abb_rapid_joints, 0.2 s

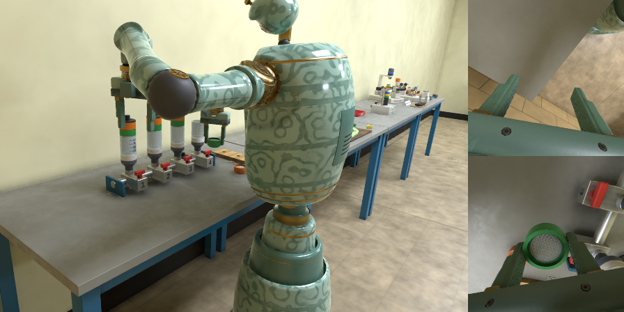R joints 85 34 -90 123 -139 109 128, 380 -106 153, 0 0 -100, 96 27 0, 55. L joints 131 92 -102 130 -128 136 -90, 323 404 317, 0 0 -100, -98 -21 0, 74. Torso joints 295. Base. Camera -330 1117 542, 43 -85 -30, -88 -47 5
T_ROB_R: MoveAbsJ [85.1,34.3,-89.6,122.7,-139.0,109.1,127.6], vmax, fine, tool0;
T_ROB_R: g_MoveTo 55.2;
T_ROB_L: MoveAbsJ [131.1,92.4,-101.5,129.5,-128.5,135.9,-89.5], vmax, fine, tool0;
T_ROB_L: g_MoveTo 73.9;
Set_torso [295.2];
Set_base [0.0,0.0,0.0];

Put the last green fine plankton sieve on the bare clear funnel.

T_ROB_R: MoveAbsJ [93.0,36.2,-85.7,119.1,-131.4,113.6,119.5], vmax, fine, tool0;
T_ROB_R: g_MoveTo 51.1;
